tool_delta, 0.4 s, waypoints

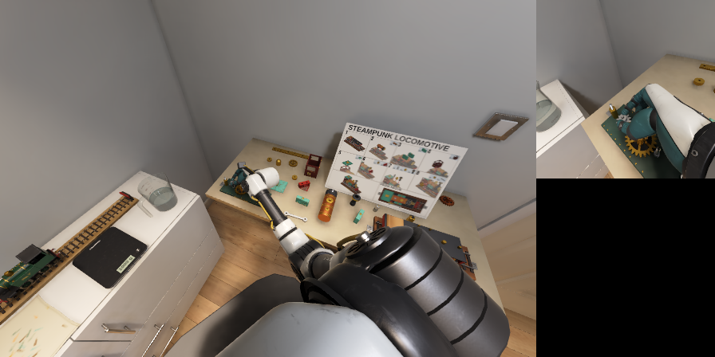R -158 623 540, -71 70 -5, -6 0 100, 3, tips 16 34 124, 16 60 125, 7 45 63, -10 43 56, -22 42 50. Base. Head -34 48. Camera 677, 0 75 67, 100 0 0

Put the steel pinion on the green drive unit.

R492500507500500500497t501509497i501491497m500500500r500500500l501500500 B500500500
